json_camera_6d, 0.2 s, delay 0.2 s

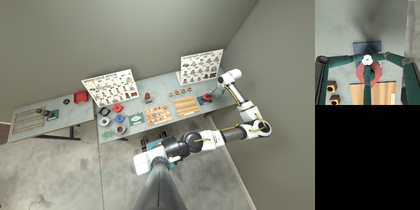R 530 -101 1007, 1 36 93, -31 89 -34, 20, tips 0 -17 198, 14 9 199, -14 8 198. Base. Camera 1010, -1 -36 -93
{"arm": {"position": [0.530, -0.101, 1.007], "rotation": [0.952, 0.285, -0.115, -0.307, 0.889, -0.340], "gripper": 0.020, "thumb": [0.000, -0.017, 0.198], "index": [0.014, 0.009, 0.199], "middle": [-0.014, 0.008, 0.198]}, "base": [0.000, 0.000, 0.000]}

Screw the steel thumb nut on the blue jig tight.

{"arm": {"position": [0.530, -0.099, 1.012], "rotation": [0.684, 0.680, -0.263, -0.729, 0.639, -0.243], "gripper": 0.005, "thumb": [0.000, -0.013, 0.197], "index": [0.006, 0.004, 0.196], "middle": [-0.008, 0.004, 0.196]}, "base": [0.000, 0.000, 0.000]}
